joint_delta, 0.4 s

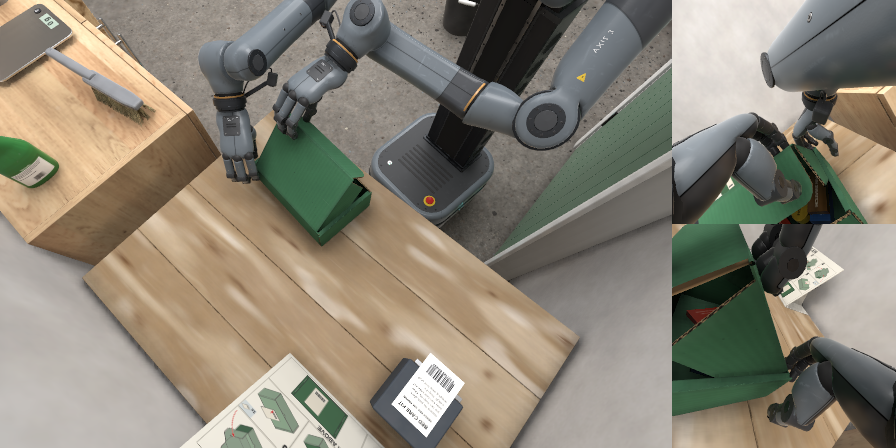R joints 37 16 -17 68 49 -64 -36, 684 -117 59, 4 6 -100, 62 78 7, 44, tips 16 17 123, 26 77 124, 6 77 124, -15 77 121. L joints 45 20 -71 99 -12 -84 86, 573 -75 168, 40 1 -92, -92 -3 -40, 45, tips 17 -16 124, 26 -77 125, 6 -77 124, -15 -77 121. Torso joints 710. Base. Camera 783 318 754, -20 -27 -94, -76 65 -2

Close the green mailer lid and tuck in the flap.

R501500500497501501499501t500500500i500500500r500500500 L488505444459410532574499t499499500i500500500m500500501r500501500 B500500500
